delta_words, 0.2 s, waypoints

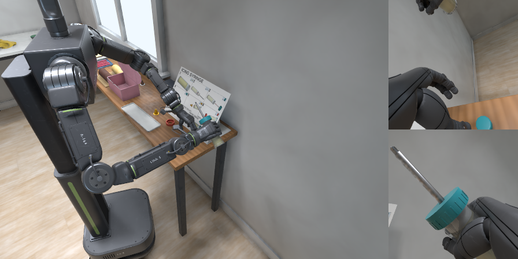R 86 621 751, 45 54 71, 74 -67 3, 0, tips 14 30 102, 18 47 103, 4 35 98, -10 41 100, -23 55 91. L -32 754 870, 5 98 -20, -89 14 44, 46, tips 13 -10 105, 20 -69 105, 6 -69 105, -8 -34 56, -17 -33 50. Base. Camera 1725, 0 64 77, 100 0 0

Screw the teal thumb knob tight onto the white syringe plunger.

R right 0 tipaway 0t501521492i500491497m500499500r500499500l500499500 L left 2 down 36 near 11 tipaway 11 cw 3 tipleft 3 open 1t500500500i500500500m500500500r500500500l500500500 B500500500
